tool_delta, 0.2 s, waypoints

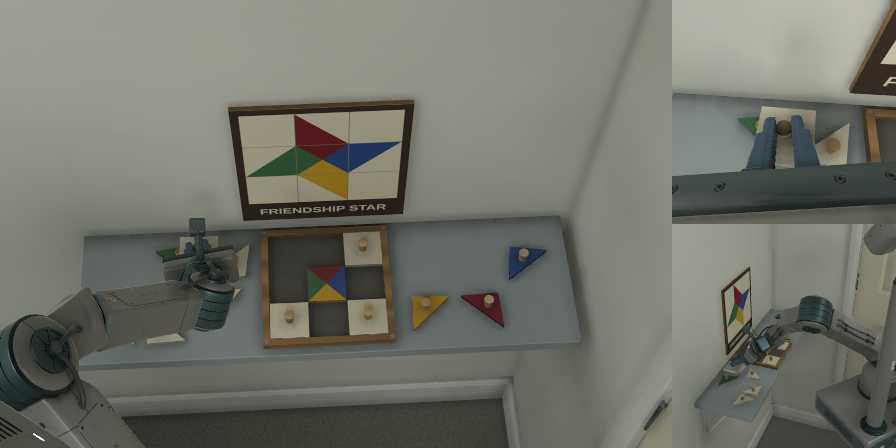R -223 1569 881, -17 64 75, 98 0 22, 14. Camera 1641, 0 86 51, 100 0 0

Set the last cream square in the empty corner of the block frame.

R490615498499501500493
